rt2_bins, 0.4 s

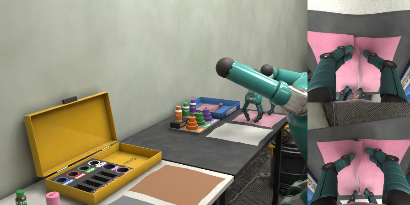R 334 -138 18, 2 1 -100, -100 6 -1, 29, tips 0 -17 145, 12 23 147, -12 35 147. L 346 33 18, 2 -1 -100, 100 -6 3, 24, tips 0 19 145, 12 -20 147, -12 -24 146. Base. Camera -273 1893 597, 54 -81 -24, -83 -55 -3

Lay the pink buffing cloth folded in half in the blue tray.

0 130 128 128 128 128 128 230 128 135 125 128 123 126 128 122 127 130 128 128 128 128 128 218 128 125 128 128 130 128 128 129 128 128 128 128
